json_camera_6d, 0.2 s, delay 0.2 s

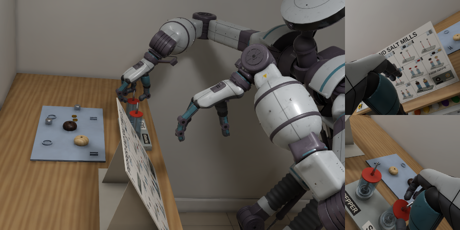R -156 -55 1719, -14 90 42, -86 11 -50, 31, tips 24 23 135, 25 93 136, 8 55 81. L 89 49 1262, -13 90 42, 94 -2 33, 119, tips 22 14 152, 30 -130 154, 6 -130 154. Base. Camera 809, 13 -90 -42
{"right": {"position": [-0.156, -0.055, 1.719], "rotation": [0.497, 0.432, -0.753, -0.857, 0.107, -0.505], "gripper": 0.031, "thumb": [0.024, 0.023, 0.135], "index": [0.025, 0.093, 0.136], "middle": [0.008, 0.055, 0.081]}, "left": {"position": [0.089, 0.049, 1.262], "rotation": [-0.304, -0.436, 0.847, 0.943, -0.015, 0.331], "gripper": 0.119, "thumb": [0.022, 0.014, 0.152], "index": [0.030, -0.130, 0.154], "middle": [0.006, -0.130, 0.154]}, "base": [0.000, 0.000, 0.000]}

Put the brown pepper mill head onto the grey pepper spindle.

{"right": {"position": [-0.156, -0.062, 1.715], "rotation": [0.497, 0.432, -0.753, -0.857, 0.106, -0.505], "gripper": 0.032, "thumb": [0.024, 0.021, 0.136], "index": [0.024, 0.095, 0.138], "middle": [0.008, 0.054, 0.092]}, "left": {"position": [0.090, 0.049, 1.262], "rotation": [-0.304, -0.436, 0.847, 0.944, -0.015, 0.331], "gripper": 0.119, "thumb": [0.022, 0.014, 0.152], "index": [0.030, -0.130, 0.154], "middle": [0.006, -0.130, 0.154]}, "base": [0.000, 0.000, 0.000]}
